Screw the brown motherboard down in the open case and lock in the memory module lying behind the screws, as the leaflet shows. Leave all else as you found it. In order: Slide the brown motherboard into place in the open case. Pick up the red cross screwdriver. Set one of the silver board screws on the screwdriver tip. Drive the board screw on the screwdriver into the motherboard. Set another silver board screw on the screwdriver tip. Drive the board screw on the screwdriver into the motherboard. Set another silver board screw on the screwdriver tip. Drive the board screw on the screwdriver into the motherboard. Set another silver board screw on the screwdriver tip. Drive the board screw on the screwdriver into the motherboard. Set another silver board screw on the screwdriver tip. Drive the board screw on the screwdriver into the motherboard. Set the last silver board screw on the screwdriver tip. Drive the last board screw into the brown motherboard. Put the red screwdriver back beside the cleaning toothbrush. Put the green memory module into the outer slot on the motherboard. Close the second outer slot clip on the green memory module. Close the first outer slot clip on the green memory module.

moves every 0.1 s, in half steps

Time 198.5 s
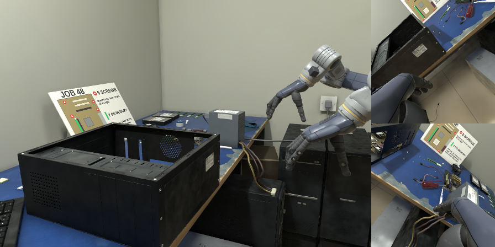C513 R591558510500600500411500545096t515488623i521606624m504606625r487607622l472604602e657526562 L579567414500600500589500455096t515512623i521394624m504394625r487393622l472396602e620578360

R504498502 L502498501
R504496502 L504496502
R502488501e500490500 L504486502e499488502
R502476501e500476500 L504474500e500476500
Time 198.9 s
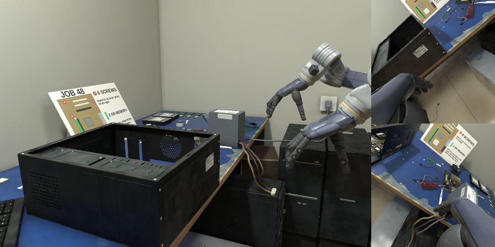C513 R591556510500600500411500545096t515488623i521606624m504606625r487607622l472604602e657525562 L579565414500600500589500455096t515512623i521394624m504394625r487393622l472396602e620576360

R504466500e500466500 L503466499e500468500
R504456500e500462500 L502458501e497458501
R502448501e498456499 L504448502e493450501
R502450501e498456499 L504448502e492454503
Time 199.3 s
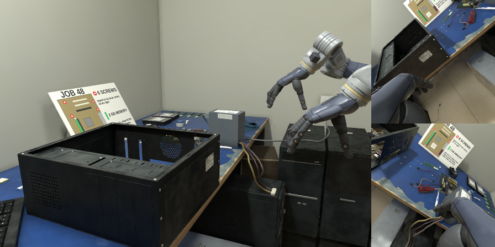C513 R591546510500600500411500546096t515488623i521606624m504606625r487607622l472604602e657516562 L579555414500600500589500455096t515512623i521394624m504394625r487393622l472396602e620567360

R504454500e500458500 L502452501e494458503
R504456500e500460500 L502456501e499460502
R504458502e500460500 L503458499e503458499
R502458501e500460500 L504458500e503458499
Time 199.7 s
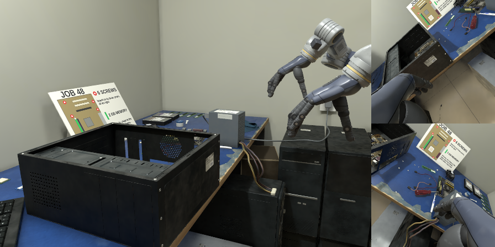C513 R591537510500600500411500546096t515488623i521606624m504606625r487607622l472604602e656507562 L579545414500600500589500455096t515512623i521394624m504394625r487393622l472396602e619557360

R502458501e500458500 L504458502e500458500
R504458502e500458500 L504458502e499460502
R504454502e500458500 L502454501e496458503
R504456500e500458500 L502454501e497458501
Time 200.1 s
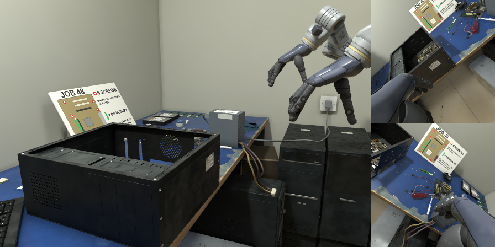C513 R591527510500600500411500546096t515488623i521606624m504606625r487607622l472604602e657497562 L579536414500600500589500455096t515512623i521394624m504394625r487393622l472396602e619548360

R503458499e500460500 L504456500e497458501
R502460501e500462500 L504460500e503460499
R504458502e500460500 L504460502e501460498
R504460502e500460500 L502460501e500460500
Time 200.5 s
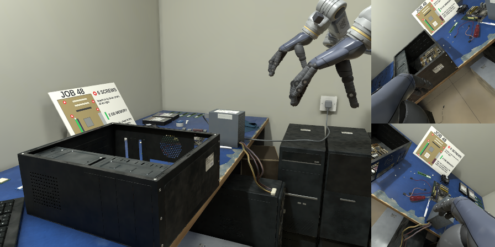C513 R591518510500600500411500545096t515488623i521606624m504606625r487607622l472604602e656488562 L579527414500600500589500455096t515512623i521394624m504394625r487393622l472396602e619539360

R504460500e500462500 L504458502e500460500
R504466500e499464502 L504464502e504464500
R504474502e501470503 L504474502e506474501
R504486502e501484503 L504486500e504488502
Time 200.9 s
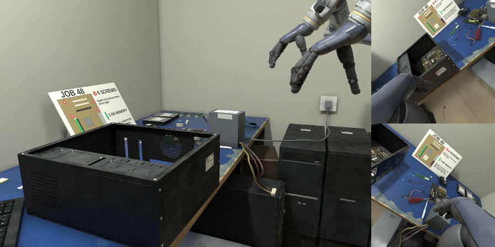C513 R591511510500600500411500545096t515488623i521606624m504606625r487607622l472604602e657480562 L579520414500600500589500455096t515512623i521394624m504394625r487393622l472396602e620531360

hold
R502498501
hold
hold
hold
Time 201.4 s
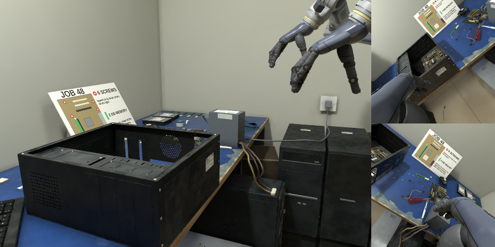C513 R591511510500600500411500545096t515488623i521606624m504606625r487607622l472604602e656479562 L579520414500600500589500455096t515512623i521394624m504394625r487393622l472396602e621531360

hold
L503500499
L504506497499498497500
L505514494498496495500
L507518490498496495500e514506494
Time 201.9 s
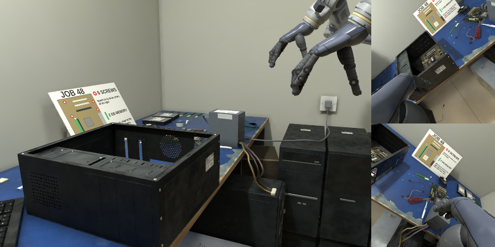C513 R591511510500600500411500545096t515488623i521606624m504606625r487607622l472604602e656479562 L579522413502600499590497456096t515512623i521394624m504394625r487393622l472396602e622531360

L508524489499496493500e523508490
L510530485498496490500e525510491
L514536482499494488500e529512492
L515540483500492487500e533514493
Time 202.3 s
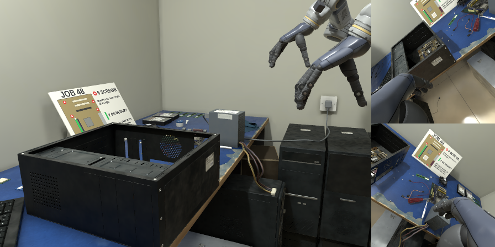C513 R591511510500600500411500545096t515488623i521606624m504606625r487607622l472604602e656479562 L581529410510599499591490460096t515512623i521394624m504394625r487393622l472396602e628534358

L518544482499492484500e536516492
L522550480499492484500e542518493
L526556480500492482500e546520494
L532558483501492480500e549520496
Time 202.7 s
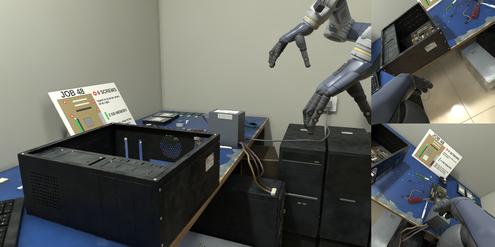C513 R591511510500600500411500545096t515488623i521606624m504606625r487607622l472604602e656479562 L586540405523597500591478465096t515512623i521394624m504394625r487393622l472396602e637538356

L535560484502490479500e552520500
L540562487504490479500e556524505
L545566492507492479500e559526508
L550566499508492477500e560524511
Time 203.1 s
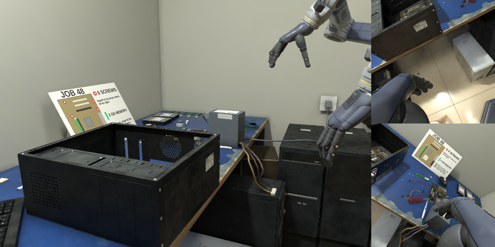C513 R591511510500600500411500545096t515488623i521606624m504606625r487607622l472604602e656479562 L595555403539592506589464471096t515512623i521394624m504394625r487393622l472396602e651544357

L553564507509492478500e560524515
L553562514511492479500e560526522
L557560521514492478500e559526529
L557556530516492479500e559528533
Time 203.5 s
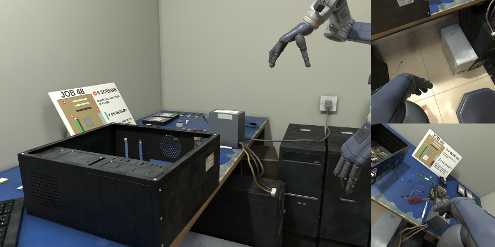C513 R591511510500600500411500546096t515488623i521606624m504606625r487607622l472604602e656479562 L607569406554583517583451472096t515512623i521394624m504394625r487393622l472396602e665550362

L556552540518494482500e554528539
L552546552520494483500
L547538561522496484500
L542528567524496488500e541526555
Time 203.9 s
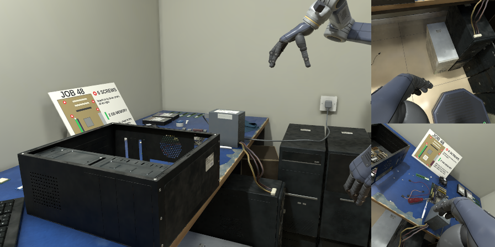C513 R591511510500600500411500545096t515488623i521606624m504606625r487607622l472604602e656479562 L619579417564571531577445467096t515512623i521394624m504394625r487393622l472396602e676556372

L534520574524496492500e537528562
L524512580525496495500e528528564
L516502583526498498500e518526566
L506494584526498502500e510526568
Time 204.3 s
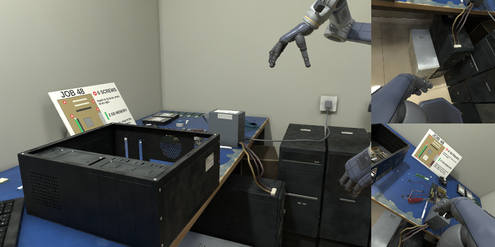C513 R591511510500600500411500546096t515488623i521606624m504606625r487607622l472604602e656479562 L625582436566560546575449459096t515512623i521394624m504394625r487393622l472396602e683562386

L494484585526500507500e502524569
L486474583527500509500e493524566
L477468578525500513500e486522562
L470462570521500516500e477520558
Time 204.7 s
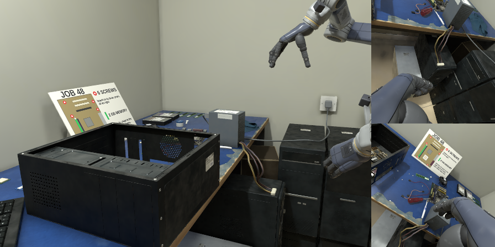C513 R591511510500600500411500546096t515488623i521606624m504606625r487607622l472604602e656479562 L621577455562554557578463450096t515512623i521394624m504394625r487393622l472396602e682567401

L464456565519500519500e468516553
L459452557518500521500e463516546
L456450549515500524500e455514539
L454448541511500526500e452512531
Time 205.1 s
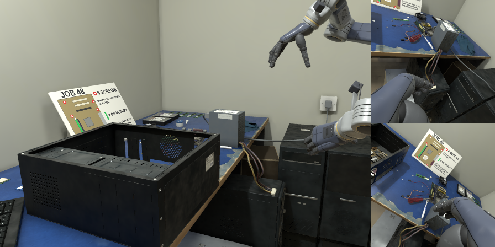C513 R591511510500600500411500546096t515488623i521606624m504606625r487607622l472604602e656479562 L611567468554555564582483446096t515512623i521394624m504394625r487393622l472396602e673571411

L454448532507500526500e448508522
L456450524504500527500
L458456516501500528500
L459460510499502529500e444502495
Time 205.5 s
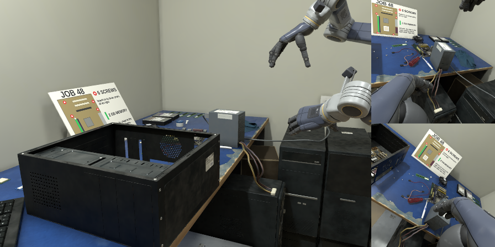C513 R591511510500600500411500546096t515488623i521606624m504606625r487607622l472604602e656479562 L600557474542563565583502445096t515512623i521394624m504394625r487393622l472396602e662572415

L460464504495502527500e442500486
L459470497491500527500e442498477
L465478493489500526500e451494472
L471484487487500525500e457492466
